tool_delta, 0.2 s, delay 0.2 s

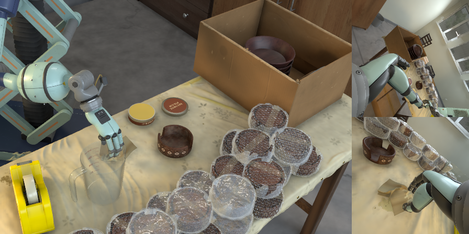R -110 1028 1021, 0 100 0, 72 0 -69, 40, tips 16 20 125, 21 75 126, 4 75 125, -13 76 122. L -65 698 1681, -2 12 -99, -92 -39 -3, 96, tips 15 12 123, 21 -106 124, 4 -106 125, -13 -107 122. Camera 1061, 6 66 75, 100 -9 0

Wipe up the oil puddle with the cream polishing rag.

R500497499500500534501t500500500i500500500m500500500r500501501 L500500500500500500500
